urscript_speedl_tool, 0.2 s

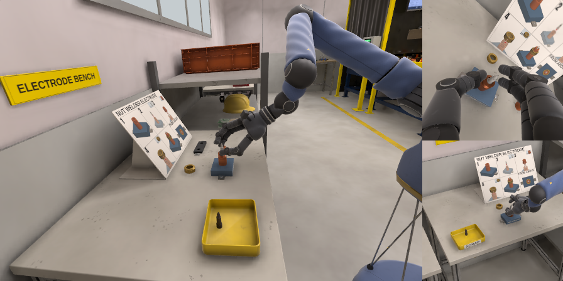R 18 323 720, -81 58 11, -20 -44 88, 23, tips 0 -24 177, 15 21 177, -15 23 178. Base. Camera 425, -3 38 92, 100 8 0

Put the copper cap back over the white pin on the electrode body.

speedl(in_tool([0.068, 0.048, -0.060, 0.00, 0.00, 0.00]), a=5)
rq_move(204)
set_thumb([0.000, -0.029, 0.000])
set_index([0.000, 0.030, 0.007])
set_middle([0.000, 0.023, 0.001])
set_base([0.000, 0.000, 0.00])
